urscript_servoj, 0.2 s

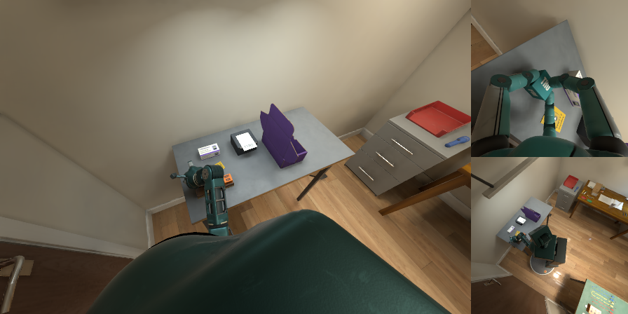R joints 35 8 107 42 -95 37, 528 -182 848, 77 -23 -59, 3 -92 40, 27, tips 0 -28 152, 6 4 145, -26 15 152. Torso joints 632. Base. Head -44 54. Camera 82 -50 1518, 42 -41 -81, -69 -72 0
servoj([0.6183, 0.1344, 1.8730, 0.7351, -1.6592, 0.6386])
rq_move(209)
set_thumb([0.000, -0.028, 0.152])
set_index([0.006, 0.004, 0.145])
set_middle([-0.026, 0.015, 0.152])
set_torso([0.632])
set_base([0.000, 0.000, 0.0000])
set_head([-0.7653, 0.9415])

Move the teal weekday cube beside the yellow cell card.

servoj([0.6181, 0.1349, 1.8701, 0.7348, -1.6593, 0.6387])
rq_move(205)
set_thumb([0.000, -0.029, 0.152])
set_index([0.007, 0.005, 0.145])
set_middle([-0.027, 0.015, 0.152])
set_base([0.000, 0.000, 0.0002])
